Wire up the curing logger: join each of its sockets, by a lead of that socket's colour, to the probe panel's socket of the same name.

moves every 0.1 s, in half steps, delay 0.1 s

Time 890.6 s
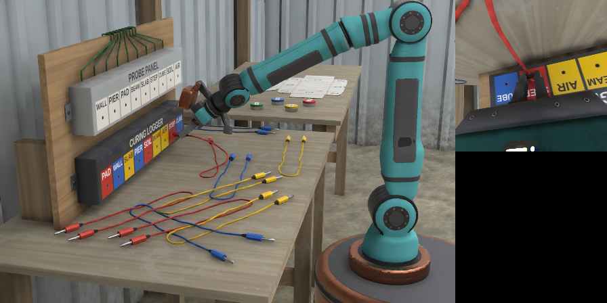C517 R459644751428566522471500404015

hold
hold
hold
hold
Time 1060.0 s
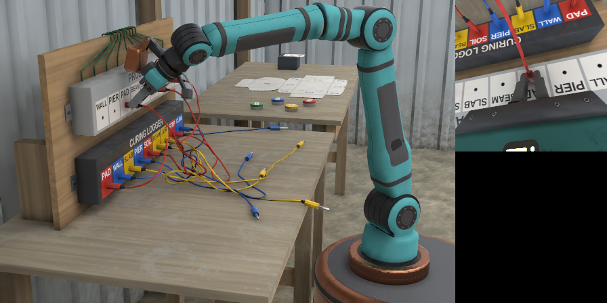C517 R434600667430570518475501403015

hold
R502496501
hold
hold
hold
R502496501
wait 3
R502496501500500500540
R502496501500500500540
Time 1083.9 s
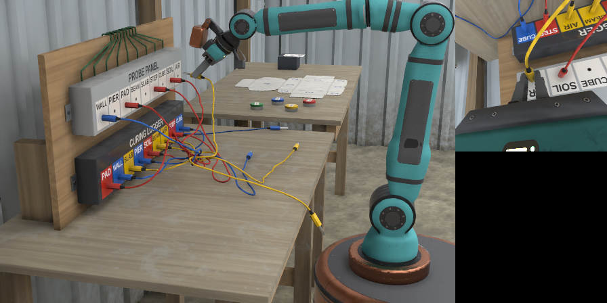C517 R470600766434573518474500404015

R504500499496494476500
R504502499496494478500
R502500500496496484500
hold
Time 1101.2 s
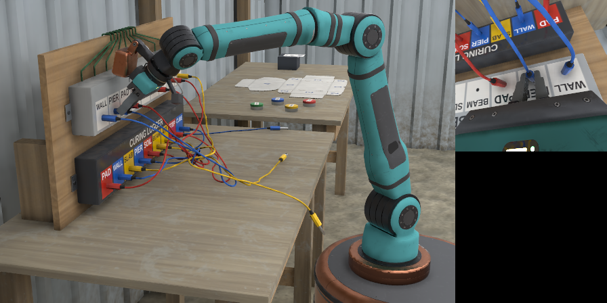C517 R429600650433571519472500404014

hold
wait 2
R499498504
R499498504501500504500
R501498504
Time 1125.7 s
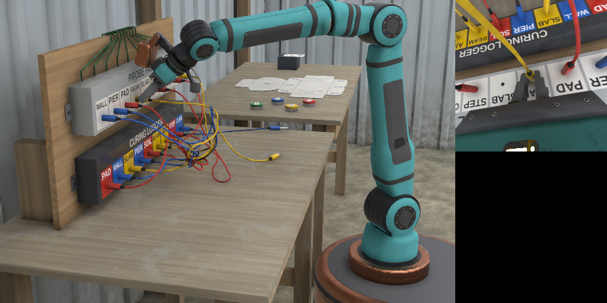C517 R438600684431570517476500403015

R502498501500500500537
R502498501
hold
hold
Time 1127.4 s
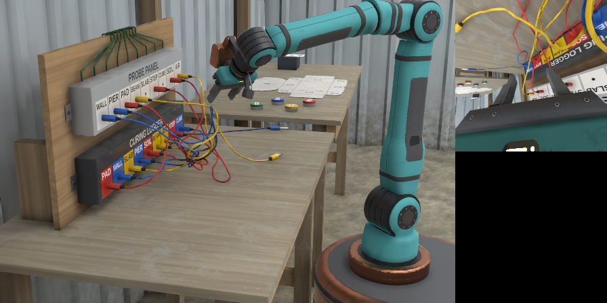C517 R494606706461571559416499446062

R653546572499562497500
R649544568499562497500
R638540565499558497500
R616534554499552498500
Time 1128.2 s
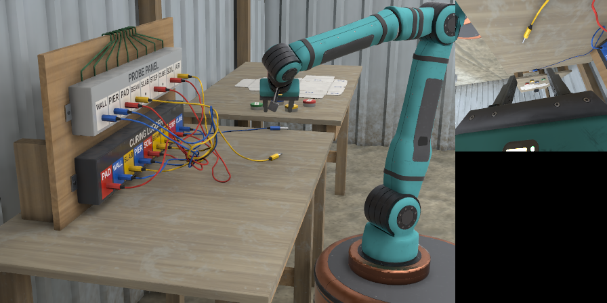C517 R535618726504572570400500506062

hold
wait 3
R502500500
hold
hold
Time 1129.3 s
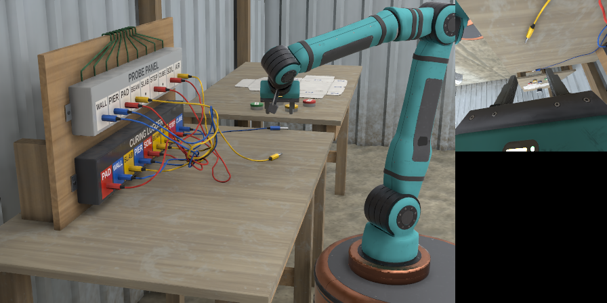C517 R535622727505572569400500507049

R493610539500502500500
R491624543
R491626543
R491616537
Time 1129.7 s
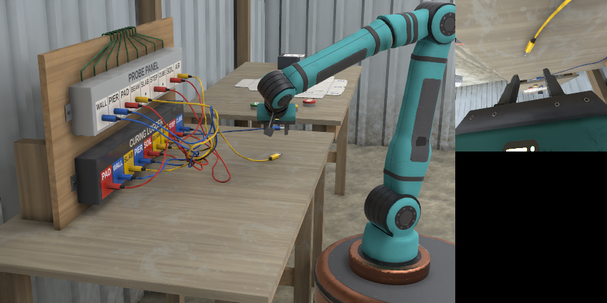C517 R533643734506572569400500508049

R494600531
R496574520
R499550514
R499524508
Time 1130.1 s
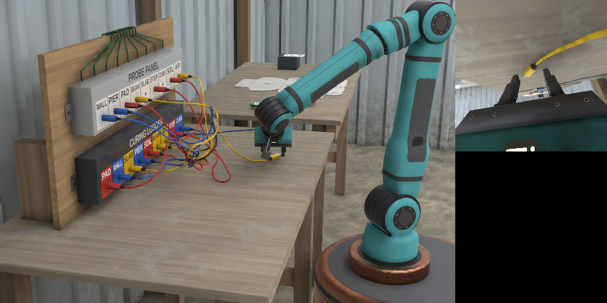C517 R532658738506572569400500508049

R500510504
hold
hold
R502500500500500500460
R502500500500500500460
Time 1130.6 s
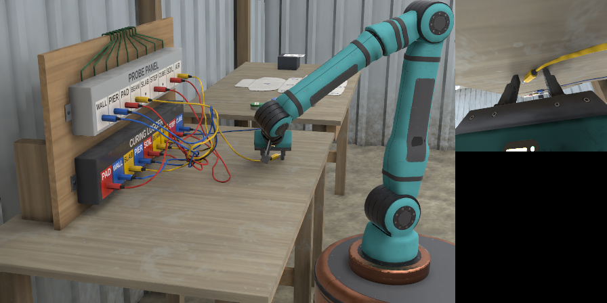C517 R532660739506572569400500508048

R502500500500500500465
hold
hold
hold
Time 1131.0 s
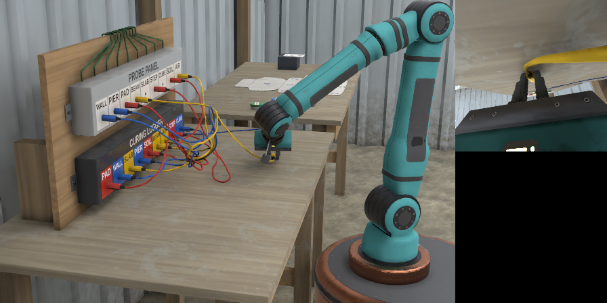C517 R532660739506572570400500508015

R500488500500498500500
R500466498500494500500
R495434488500484500500
R488402473502474500500
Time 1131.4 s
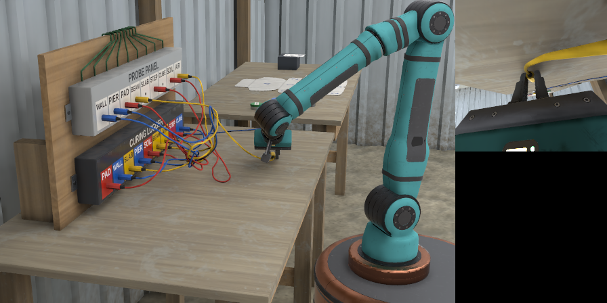C517 R532657738505572570400500506015

R476380455504462502500
R464370442504454502500
R450368431504446502500
R437372425504442501500
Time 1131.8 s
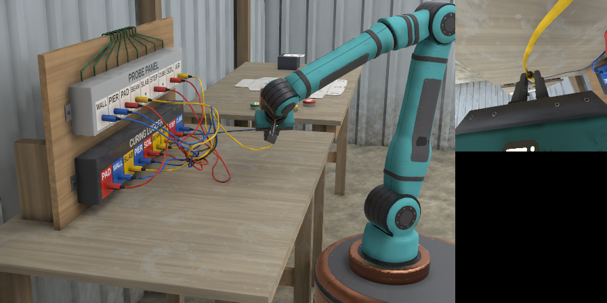C517 R527637730488570570401500483015

R421382423506440501500
R405394424503438503500
R388410427501436503500
R374422430499436502500
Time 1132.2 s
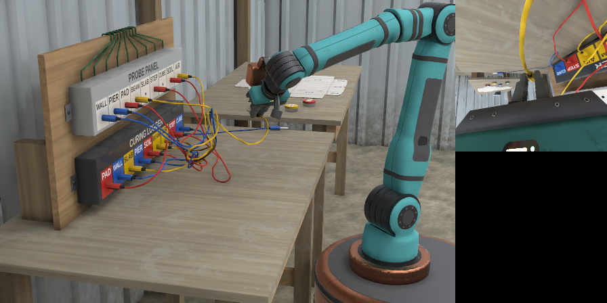C517 R512616717463569563414501449015

R363436435499438502500
R356448439499440502500
R353458442497440500500
R350466446497442500500
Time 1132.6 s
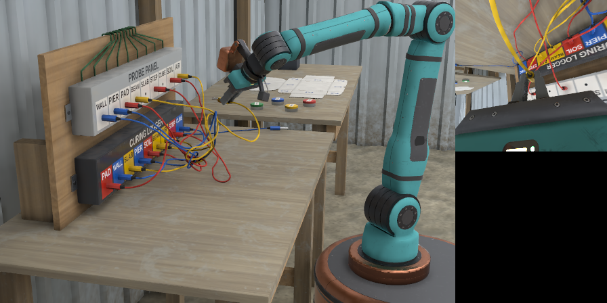C517 R488606705443569545439501421015

R355472457497446500500
R366478471497454499500
R389484484498464501500
R417490496498476501500
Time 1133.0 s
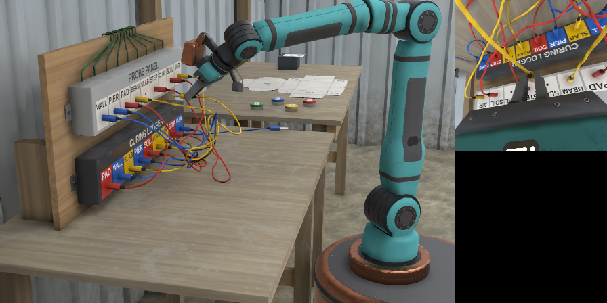C517 R463601698434571524466501406015

R448496502
R474496505499494502500
hold
hold
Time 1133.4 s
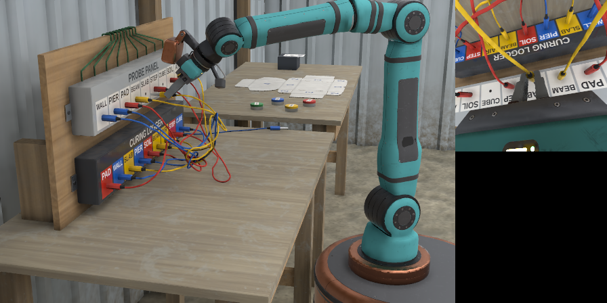C517 R454600698432571518474500403015

R502498501500500500500
hold
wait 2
R499498502500502500500
R495498503499504498500
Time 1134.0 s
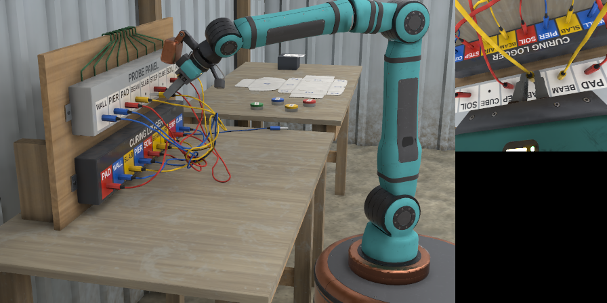C517 R454600698432571518474500403015

R490498503
R488498503499504498500
R489498505
R489498505
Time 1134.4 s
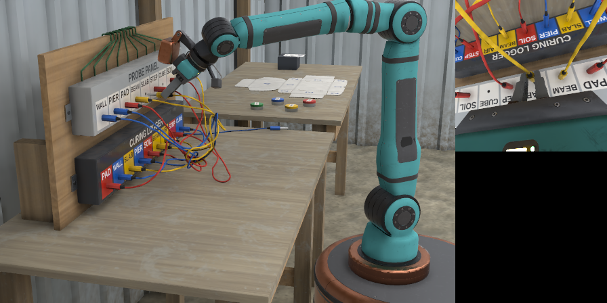C517 R452600698433571520472500404015

R489498505
R491498505
R489498505
R489498505
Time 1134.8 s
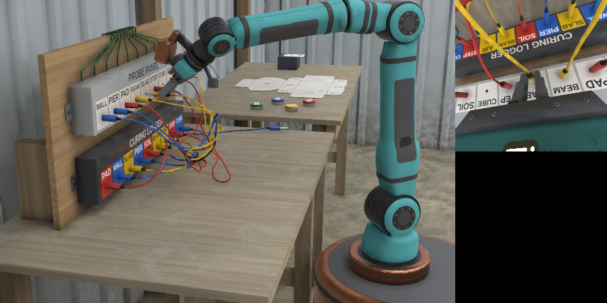C517 R450601699433571520472500404015

R489498505
R489496505
R489496505
R487498506
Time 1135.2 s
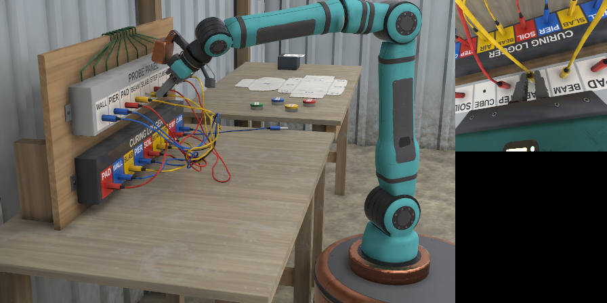C517 R447601699433572519472500404015

R487498506
R487498506
R483498507
R481500507
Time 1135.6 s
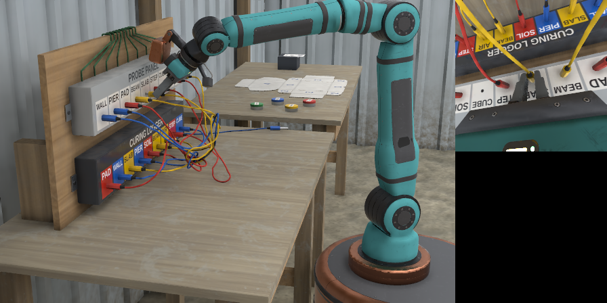C517 R446600700434572519472500404015

R481502507
R481502507
R481502507
R479502508
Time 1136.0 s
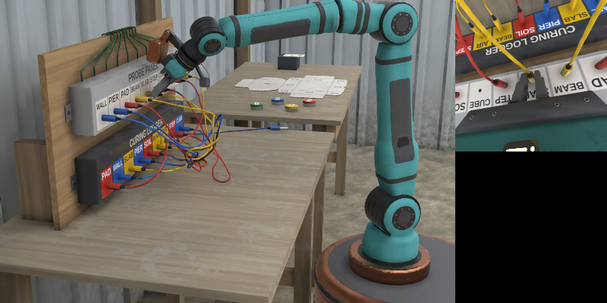C517 R444600700433572519472500404015

R481502507
R501498502500500500500
R502500501501500502500
hold
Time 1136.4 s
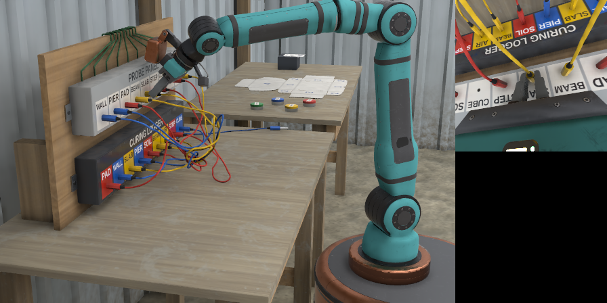C517 R444600700434572519472500404015

hold
hold
hold
R502500501
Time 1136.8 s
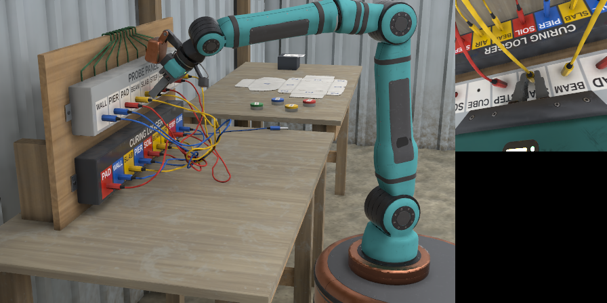C517 R444601700433572519472500404015

R504500501
hold
hold
R502496501500500500500
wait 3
R502496501500500500517
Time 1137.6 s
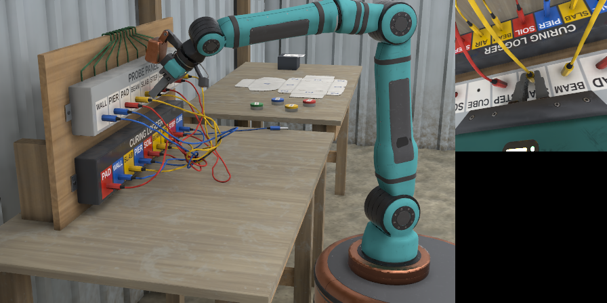C517 R444601700433572519473500404015

hold
hold
R502498501
R509492502500504500500
R524476506500514500500
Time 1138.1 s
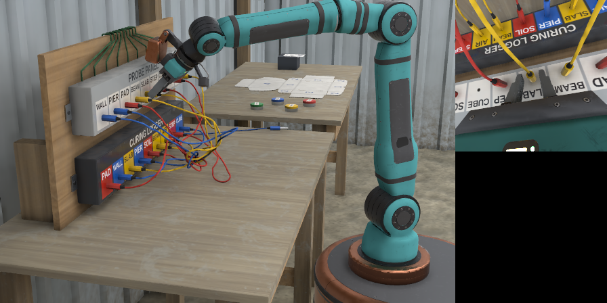C517 R444600700433572519472500404032

R549458519498530499500
R580446546496554495500
R604448579495574491500
R620460610493588490500
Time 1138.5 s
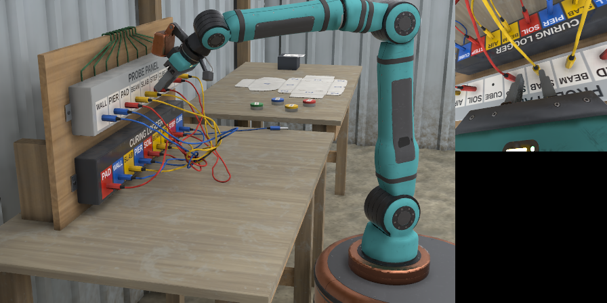C517 R453594705440573532453500412032

R624474628491592489500
R625492638490594490500
R620508639488592489500
R616520639488588492500
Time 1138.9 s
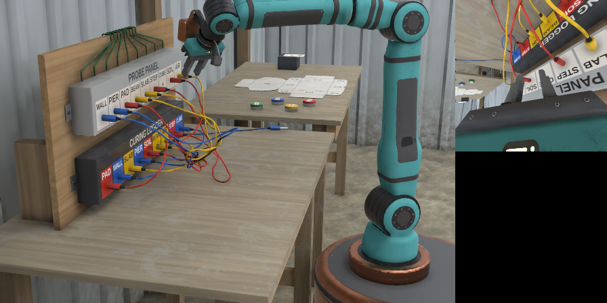C517 R474590727468579553413499450032

R610532639489584495500
R605542639491580497500
R601550637493578496500
R596560636494576498500
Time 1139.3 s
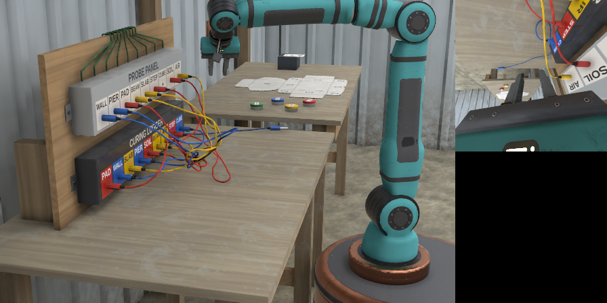C517 R493596751498583555400499498032

R589566635498574498500
R583572633502574498500
R578576632503572497500
R571580631505574496500
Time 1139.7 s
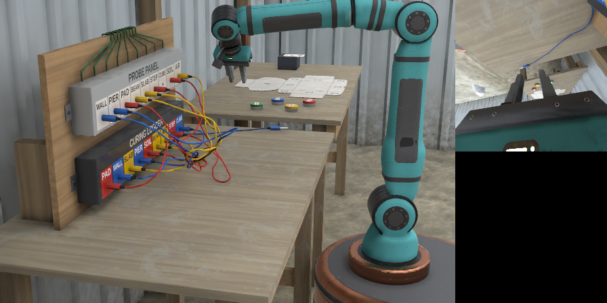C517 R508608775522584549409500542032

R566584632508576494500
R562586632509578492500
R557586631509578486500
R552586630508580485500
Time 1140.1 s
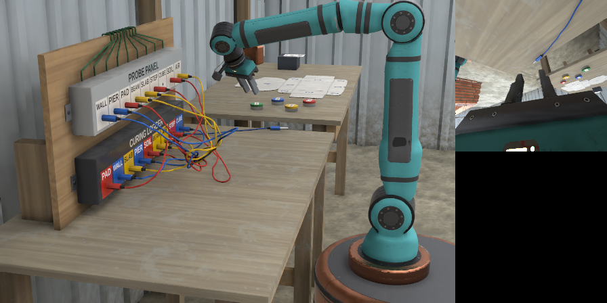C517 R520623798546581536438500578032

R549584625507580483500
R544578614507578483500
R535564593506570485500
R523546564503556488500
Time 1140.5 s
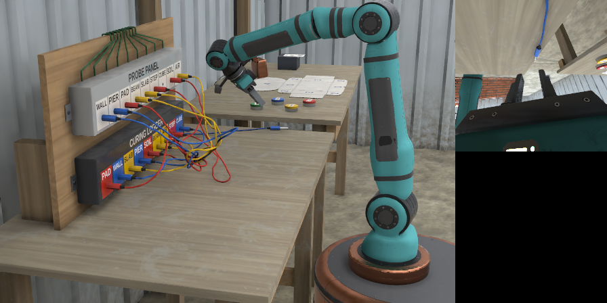C517 R528637819565575512482500598032

R515526538501538492500
R507510516500520496500
R504502504500510498500
hold
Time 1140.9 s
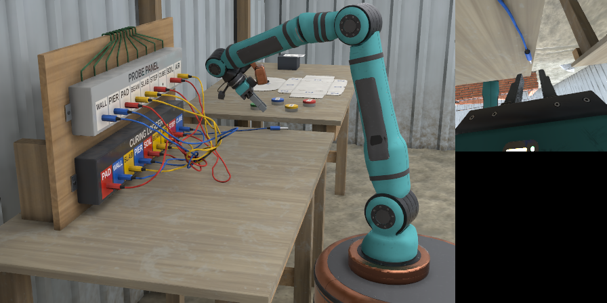C517 R530642826569572497504500600032

hold
hold
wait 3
R502496496
hold
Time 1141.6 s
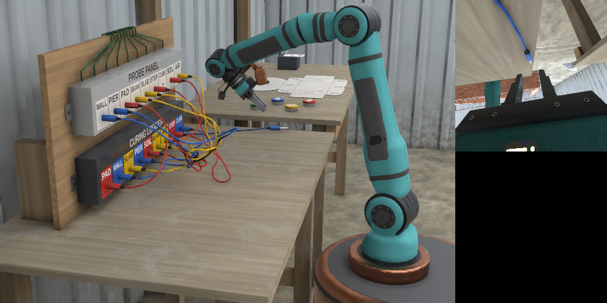C517 R530642826570572496505500600032

hold
hold
R520520497500498500500
R536546496500496502500
R550572494
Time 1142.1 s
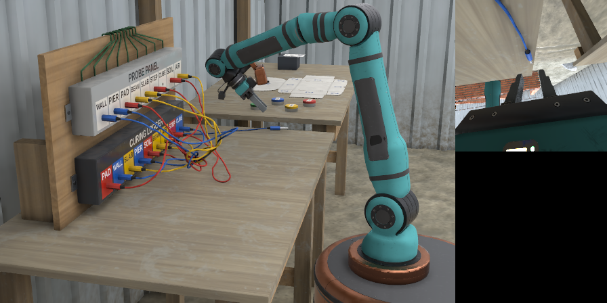C517 R531644826570572497504500600032

R550580494500496502500
R538570495
R524552497502498500500
R512526498
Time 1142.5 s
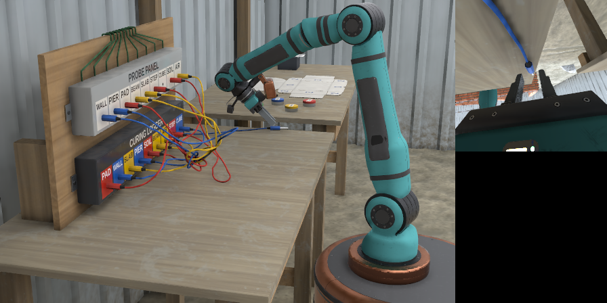C517 R539657825569572498502501600032

R506512498
hold
hold
R502498498500500500475
